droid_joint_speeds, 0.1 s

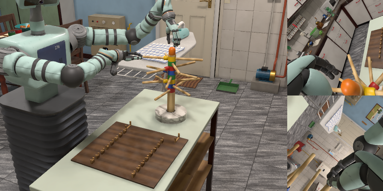R joints 89 11 -76 98 14 -40 8, 404 282 1143, 83 52 -18, -53 85 0, 0, tips 12 37 104, 18 45 105, 3 41 105. L joints 67 55 -8 79 116 -124 31, 561 325 1224, 1 0 -100, -82 58 -1, 46, tips 13 -9 104, 18 -68 106, 4 -68 105. Torso joints 303. Base. Camera 1142 -1078 1657, -42 80 -42, 89 46 -2

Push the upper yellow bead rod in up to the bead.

[0.01, -0.07, -0.09, 0.17, -0.09, -0.28, 0.25, 1.00, 0.000, 0.000, 0.000, 0.000, 0.000, 0.000, 0.000, 0.000, 0.000, -0.01, 0.00, 0.00, 0.01, 0.00, 0.00, 0.00, 0.42, 0.000, 0.000, 0.000, 0.000, 0.000, 0.000, 0.000, 0.000, 0.000, 0.001, 0.000, 0.000, 0.00]
